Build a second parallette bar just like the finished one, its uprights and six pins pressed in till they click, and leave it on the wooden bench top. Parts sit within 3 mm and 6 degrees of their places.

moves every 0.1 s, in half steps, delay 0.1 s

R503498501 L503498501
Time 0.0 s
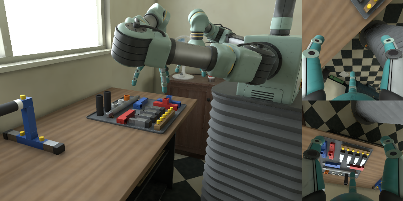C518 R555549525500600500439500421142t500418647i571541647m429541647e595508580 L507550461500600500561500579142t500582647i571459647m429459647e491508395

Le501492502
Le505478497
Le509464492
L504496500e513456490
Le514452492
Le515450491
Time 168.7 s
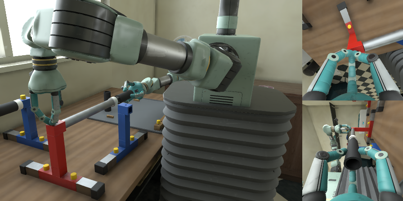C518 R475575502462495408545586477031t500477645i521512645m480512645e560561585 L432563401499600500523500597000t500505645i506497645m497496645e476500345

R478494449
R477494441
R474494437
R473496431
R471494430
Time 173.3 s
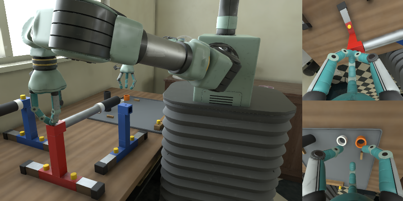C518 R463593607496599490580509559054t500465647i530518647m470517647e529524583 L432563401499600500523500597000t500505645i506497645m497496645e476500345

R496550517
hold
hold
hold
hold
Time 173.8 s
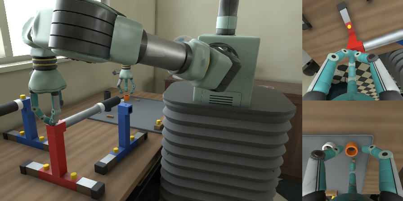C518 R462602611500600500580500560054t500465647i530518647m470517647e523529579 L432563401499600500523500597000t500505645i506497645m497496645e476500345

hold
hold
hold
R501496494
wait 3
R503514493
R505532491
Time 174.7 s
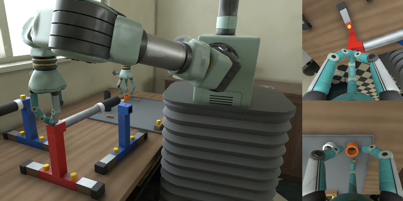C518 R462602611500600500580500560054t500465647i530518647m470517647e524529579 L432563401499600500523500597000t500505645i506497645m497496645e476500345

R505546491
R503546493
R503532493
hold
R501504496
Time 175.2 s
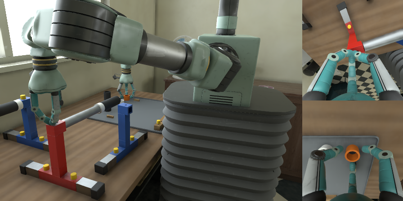C518 R463609610500600500580500560054t500465647i530518647m470517647e523533578 L432563401499600500523500597000t500505645i506497645m497496645e476500345

hold
hold
hold
Rt500504500i496497500m504498500
Rt500512500i490494500m510494500
Rt500509497i489493496m511494496
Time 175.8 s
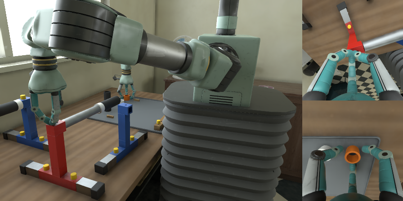C518 R463610610500600500580500560052t500466647i529517647m470517647e523534578 L432563401499600500523500597000t500505645i506497645m497496645e476500345

Rt500502500i497498500m502499500
Rt500503499i496498499m504498499
Rt500517494i480489491m519489491
Rt500528486i466481477m534481478
Rt500532482i462478470m538478471
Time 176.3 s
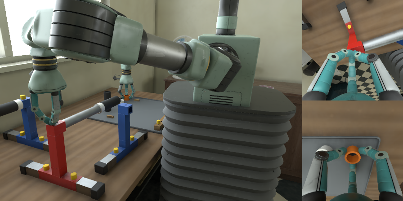C518 R463610610500600500580500560034t500475646i522512646m478512646e523534578 L432563401499600500523500597000t500505645i506497645m497496645e476500345

R501492496t500529483i463479472m537479473
R501470496t500528484i464481474m536480474
R501442496t500526485i465482475m534480476
R502410488498500502500t500526486
R504390475494500503500i465482476
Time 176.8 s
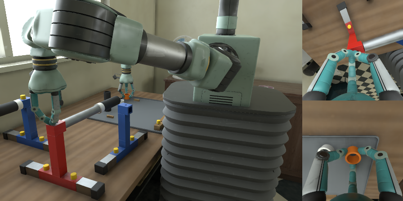C518 R463607610500600500580500560031t500478645i521511645m478513645e524532579 L432563401499600500523500597000t500505645i506497645m497496645e476500345

R510396444483500507500
R513416411471500510500
R517438384460500516500
R518452370456500519500
R519458361452500519500
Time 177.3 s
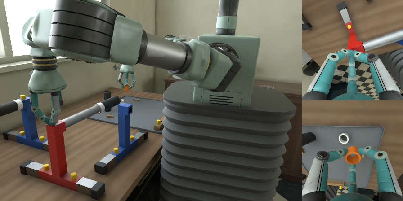C518 R464590599494599488580512559031t500478645i521511646m478512645e534522585 L432563401499600500523500597000t500505645i506497645m497496645e476500345

R521460357452500519500e565512527
R520460355450500520500t500525487i465483476m534481476
R520462355450500520500
R520466355448500520500
R520468355446500520500
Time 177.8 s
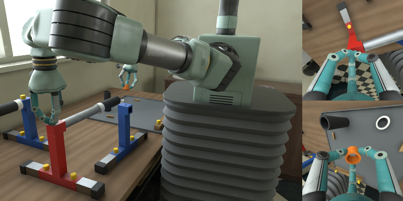C518 R467582571481589458576540551031t500478645i521511646m478513645e548525591 L432563401499600500523500597000t500505645i506497645m497496645e476500345

R518472356443500523500
R518476354439500525500
R518482354435500526500
R520488351433500526500
R518494352430502529500
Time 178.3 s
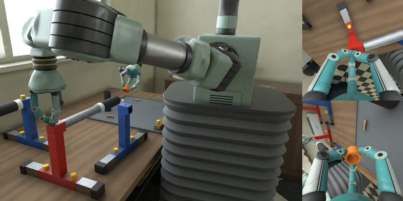C518 R471576542470563429567567532031t500478645i521512646m478513645e558533593 L432563401499600500523500597000t500505645i506497645m497496645e476500345

R518498352428502529500i465484476m535481476e514586486
R516500352428502529500
R512502356430502529500
R503502364441502523500
R493500378456504517500
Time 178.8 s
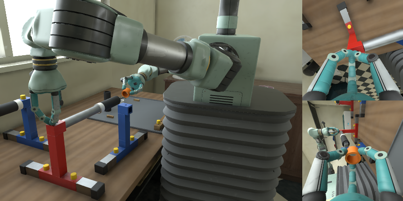C518 R474574512463518409552585495031t500478645i521512646m478513645e560550590 L432563401499600500523500597000t500505645i506497645m497496645e476500345

R487498399473502510500
R482496424
R487496451
hold
hold
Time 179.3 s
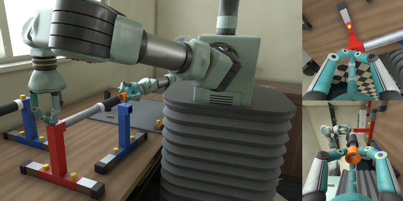C518 R472574494461496408545586477031t500478645i521512646m478513645e555565582 L432563401499600500523500597000t500505645i506497645m497496645e476500345

hold
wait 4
R498500498
Ri464484476
hold
hold
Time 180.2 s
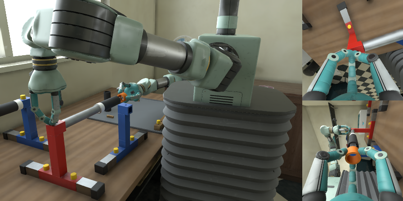C518 R471574493461496408545586477032t500478645i521512646m478513645e554566582 L432563401499600500523500597000t500505645i506497645m497496645e476500345

hold
R497498494500498500500m535482476
R492498489500496500500
R489498481
R488496476500496500500
R487496468
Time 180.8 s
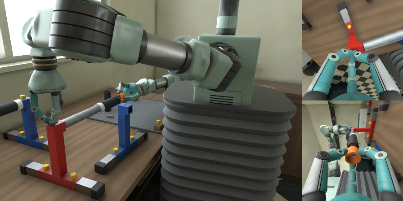C518 R470574491463496407545586478032t500478645i520513646m478513645e552566581 L432563401499600500523500597000t500505645i506497645m497496645e476500345

R484496462
R483496458
R481496454
R480496450
R480496446
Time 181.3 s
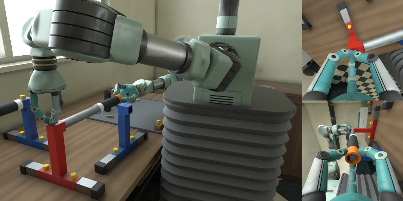C518 R467574484463496407545586478032t500478645i520513646m478513645e547568578 L432563401499600500523500597000t500505645i506497645m497496645e476500345

R480496446
R481496452
R487496466t500524488m536483476
hold
R497498490
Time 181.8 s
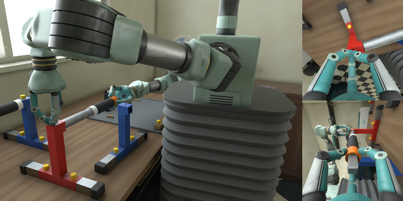C518 R463573475463496407546586478032t500478645i520513646m478513645e540570574 L432563401499600500523500597000t500505645i506497645m497496645e476500345

hold
Ri465484477
hold
Rt500518492i473487485m528486484
R500498500t500506498i490495496m510495496
R502498502t500499500i500501500m499500500
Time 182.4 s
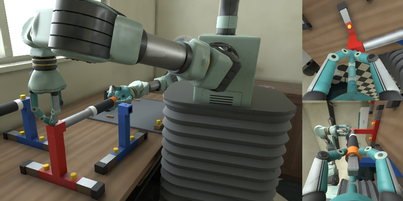C518 R463573475463496407545586478032t500478645i521513646m479513645e539570573 L432563401499600500523500597000t500505645i506497645m497496645e476500345

Rt500498500i501501500m498501500
R502498502t500497500i502501500m498501500
Rt500497500i503502500m498502500
R501498504t500492500i507504500m494503500
R510498525i506503500
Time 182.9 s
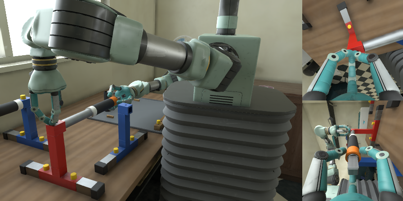C518 R463573475463496407545586478040t500474646i524515646m475515646e539570574 L432563401499600500523500597000t500505645i506497645m497496645e476500345

R520500552t500494501e534482527
R529502587504500497500e555466544
R531502613512500496500
R511498628531500489500
R484492634552500480500
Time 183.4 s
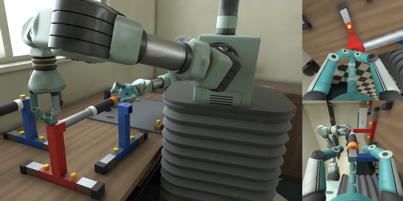C518 R467574487463498407546586480053t500466647i530518646m470518646e547565580 L432563401499600500523500597000t500505645i506497645m497496645e476500345

R460486636569500473500e481350547
R444486636580500470500e460352528
R438488637586500467500e445356510
R436490637590502466500e428362493
R434492636594502465500
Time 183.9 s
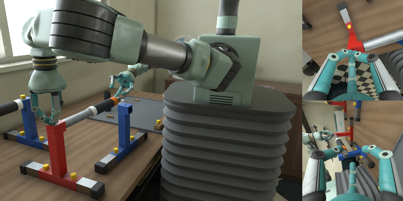C518 R461574513467542415559579516053t500465647i530518646m470518646e545539588 L432563401499600500523500597000t500505645i506497645m497496645e476500345

R433494634596500465500
R433498630598500465500
R436502625598498465500
R439504617594498465500
R443508604588498468500
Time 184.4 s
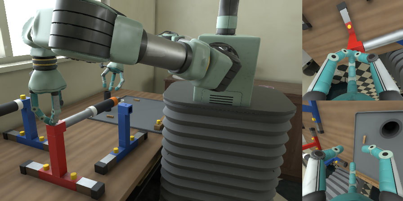C518 R449576541483589457574540554053t500465647i530518646m470518646e527515581 L432563401499600500523500597000t500505645i506497645m497496645e476500345

R455516578567498476500
R471524549546498483500
R485524522525498490500
hold
hold
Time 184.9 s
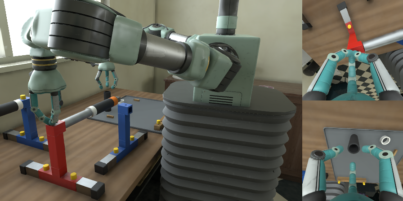C518 R441579558499600498577502564053t500465647i530518646m470518646e511507566 L432563400499600500523500597000t500505645i506497645m497496645e476500345

hold
hold
hold
hold
R502516498
R502532498
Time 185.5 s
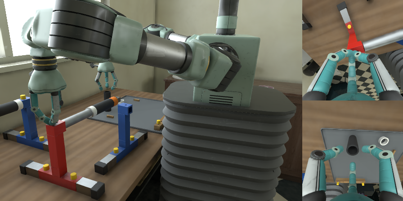C518 R441580558500600500577500564053t500465647i530518646m470518646e510508566 L432563401499600500523500597000t500505645i506497645m497496645e476500345

R502552498
R502562498
R500558498
R500548498
R500530498
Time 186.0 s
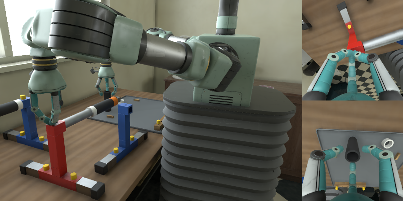C518 R441590558500600500577500564053t500465647i530518646m470518646e509513566 L432563401499600500523500597000t500505645i506497645m497496645e476500345

hold
hold
hold
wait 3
Rt500508500i493496500m506496500
Rt500512500i490494500m509494500
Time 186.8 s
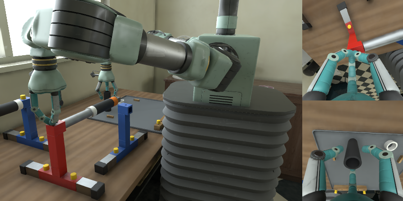C518 R441594558500600500577500564053t500465647i530518646m470518646e508516566 L432563401499600500523500597000t500505645i506497645m497496645e476500345

Rt500505500m509495500
Rt500505500i496497500m504498500
Rt500505498i494497498m505498498
Rt500517493i481489490m518490491
Rt500525488i470483481m529483482
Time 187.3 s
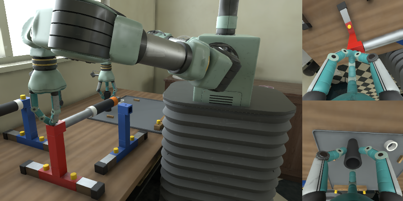C518 R441594558500600500577500564035t500475647i523513647m477513646e508516566 L432563401499600500523500597000t500505645i506497645m497496645e476500345

Rt500524488i470482481m529483482
R503484495498500500500t500522489i472483482m529484483
R509460491494500503500i474483483m527486484
R525442476479500509500t500521490i475484484m527487485
R549434452456502519500t500520490i476484485m526487486
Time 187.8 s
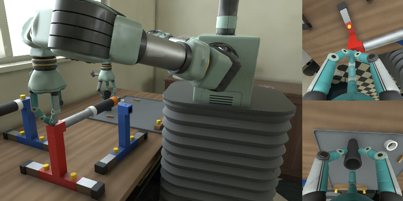C518 R441592558500600499577501564032t500477646i520513646m478512646e509515566 L432563401499600500523500597000t500505645i506497645m497496645e476500345

R575440432435502526500
R593446417418502533500
R600454410410502536500
R601462410404502537500e660586581
R598468410404502537500e651592560
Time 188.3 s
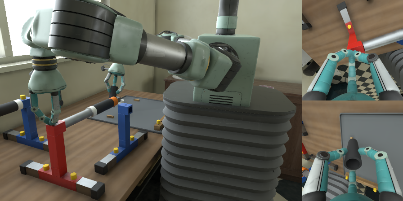C518 R454582544483590460574538555032t500477646i520513646m478512646e531518584 L432563401499600500523500597000t500505645i506497645m497496645e476500345

R592476413403502537500e634592540
R586484416403502537500e621598524
R581492421402504537500
R571498420408504534500
R556502415414504531500
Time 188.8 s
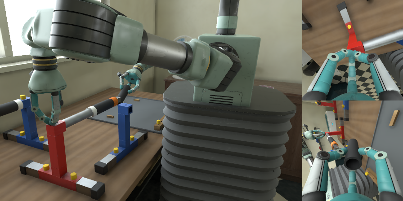C518 R471576526466542416559579516032t500477646i520513646m478512646e558536592 L432563401499600500523500597000t500505645i506497645m497496645e476500345

R534502416431504525500
R512500421454504517500
R497498440t500519491m526488486
hold
R497498480496500501500
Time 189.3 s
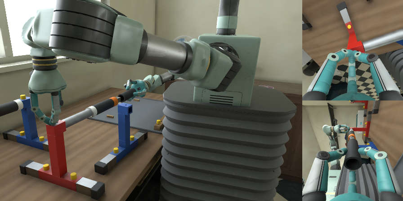C518 R478575510461498408545587479032t500477646i520513646m478512646e563554589 L432563401499600500523500597000t500505645i506497645m497496645e476500345

R499498492
hold
hold
R495498493
R492498489498498500500
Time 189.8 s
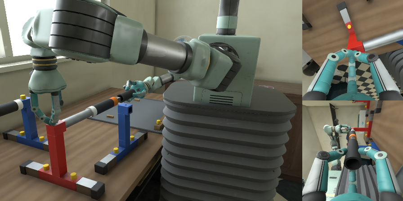C518 R477575508461496408545586477032t500477646i520513646m478513646e562555588 L432563401499600500523500597000t500505645i506497645m497496645e476500345

R489498483i476485486m526488486
R488496477
R485496470
R484496462
R483496456
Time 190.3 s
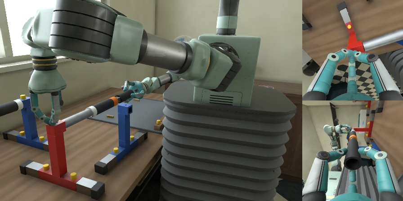C518 R475575505462495408545586477032t500477646i520513646m478513646e559557587 L432563401499600500523500597000t500505645i506497645m497496645e476500345

R483494454
R480494450
R480494446
R477494441e457514480
R474494435e452514479
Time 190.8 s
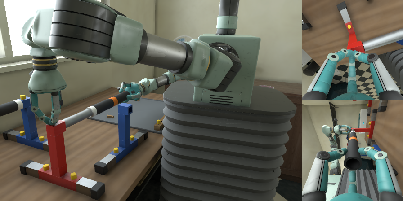C518 R471574496462495408545586477032t500477646i520513646m478513646e554560584 L432563401499600500523500597000t500505645i506497645m497496645e476500345

R474494433e448514476
R473496431
R473494431
R473494431
R474494437
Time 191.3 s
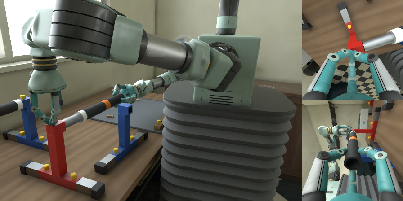C518 R466574483462495408545586477032t500477646i520513646m478513646e544563580 L432563401499600500523500597000t500505645i506497645m497496645e476500345

R478496447
R486496464
hold
hold
R499498496
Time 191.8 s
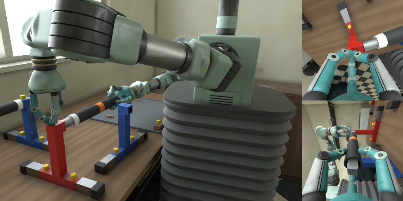C518 R463573475462495408545586477032t500477646i520513646m478513646e537566575 L432563400499600500523500597000t500505645i506497645m497496645e476500345

hold
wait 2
R502498500t500511496i486492494m515494494
R502498502t500501500i498499500m502499500
Rt500499500i501500500m499500500
R502498502t500498500i502501500m498501500
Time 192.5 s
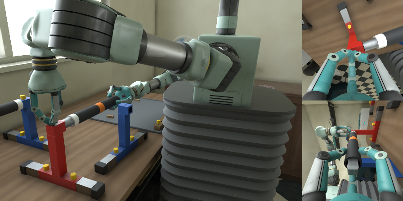C518 R463573475462495408545586477035t500476647i522513647m477514646e537566575 L432563401499600500523500597000t500505645i506497645m497496645e476500345

Rt500497499i502501499m497501499
R503498504t500492500i506503500m494503500
R512500523t500491500i507503500m493504500
R522502549m496503500
R533504584502500500500m498501500
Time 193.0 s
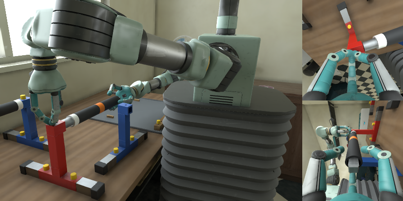C518 R464573477462495408545586477051t500467646i529517647m471517646e538565576 L432563401499600500523500597000t500505645i506497645m497496645e476500345

R540502613506500497500
R528498633515500494500
R512496642527500490500e547402556
R492492645536500484500
R480490647542500481500
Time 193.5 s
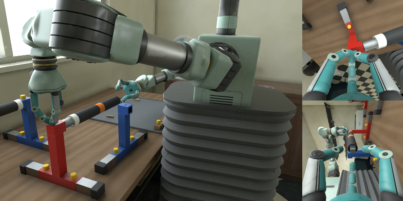C518 R469574501462504408548586484053t500465646i530517647m470517646e551556585 L432563401499600500523500597000t500505645i506498645m497496645e476500345

R476490647546500481500
R474492646550500480500
R474498646551500478500
R474502646555500475500
R473510644559500475500e465432497
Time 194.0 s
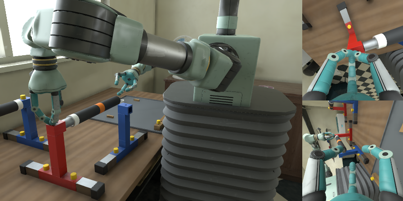C518 R464574530465537414559580511054t500465646i530517647m470517646e553537591 L432563401499600500523500597000t500505645i506497645m497496645e476500345

R475516641563500474500e456430493
R474526637567500474500
R476534635570502471500
R476542633574502468500
R477548629578500468500
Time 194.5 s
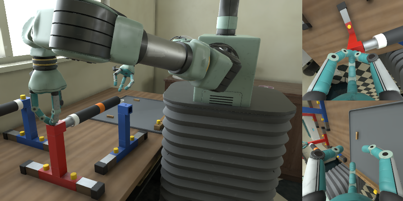C518 R460580559475575438572557540054t500465646i530517647m470517646e545524590 L432563401499600500523500597000t500505645i506498645m497496645e476500345

R477554627580500468500
R478558623580500468500
R479568614576500470500
R481580598567500474500
R486580567548498483500
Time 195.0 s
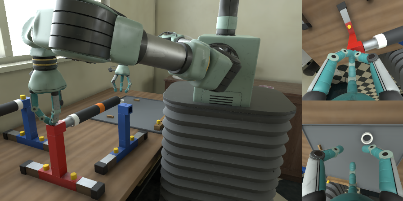C518 R457593585494598484580515558054t500465646i530517647m470517646e529517582 L432563401499600500523500597000t500505645i506497645m497496645e476500345

R491572536529498490500
R496548513
R498526500
R499508496
hold
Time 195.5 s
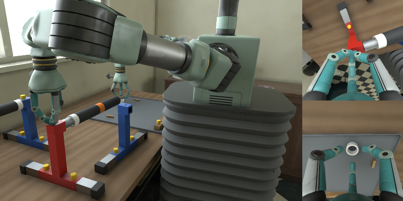C518 R455604593500600500580500560054t500465646i530517647m470517646e521522577 L432563401499600500523500597000t500505645i506498645m497496645e476500345

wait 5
R501496496
hold
hold
hold
R501514496
R501532496
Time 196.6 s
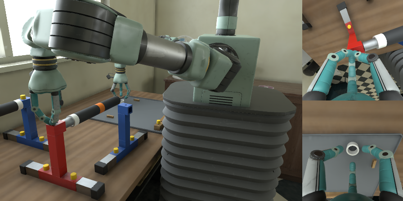C518 R456604593500600500580500560054t500465646i530517647m470517646e521522577 L432563401499600500523500597000t500505645i506498645m497496645e476500345

R501544496
R500542498
R500530498
hold
hold
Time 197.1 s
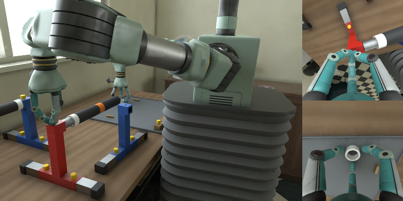C518 R456611593500600500580500560054t500465646i530517647m470517646e520527576 L432563401499600500523500597000t500505645i506498645m497496645e476500345

hold
hold
Rt500503500i496498500m503499500
Rt500511500i490494500m509495500
Rt500511500m509495500
Rt500503499i495497498m505497499
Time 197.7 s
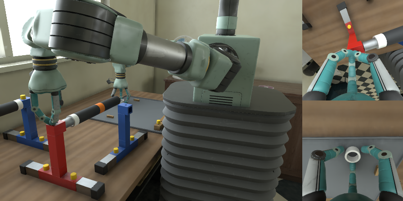C518 R455612593500600500580500560046t500470646i527515647m473516646e519528576 L432563401499600500523500597000t500505645i506498645m497496645e476500345

Rt500513495i481489491m518489492
Rt500525487i468482479m531482480
R501492496t500532482i463479472m537479472
R501470496i464480473
R501442496t500529483m537479472
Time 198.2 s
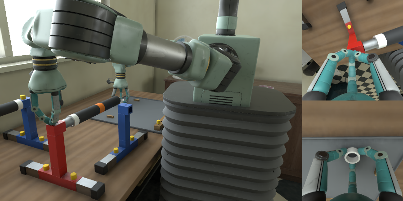C518 R455612593500600500580500560032t500476645i520511645m478512645e519528576 L432563401499600500523500597000t500505645i506498645m497496645e476500345

R501408494498500500500
R504386485494500501500
R510388458485500506500
R517404425471500510500
R524426395460500516500
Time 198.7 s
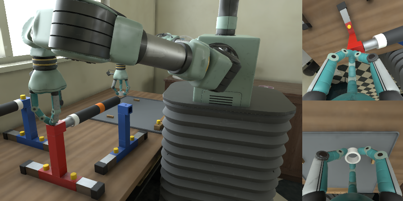C518 R456596591499600497580503560031t500477645i521511645m478512645e523518579 L432563401499600500523500597000t500505645i506498645m497496645e476500345

R530442378452500519500e571488540
R530450368447498522500
R532456364445498523500
R531458362443500523500t500528484i463481473
R531460362443500523500
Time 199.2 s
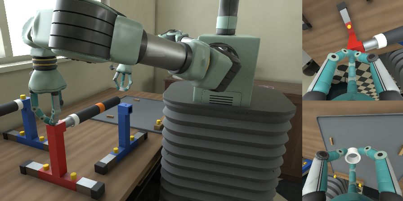C518 R460585568486594468578530555031t500477644i521511645m478512645e538515587 L432563401499600500523500597000t500505645i506498645m497496645e476500345

R531462360441500523500
R531468360437500526500
R531474358431500527500
R531480358428500529500
R531486356422500532500
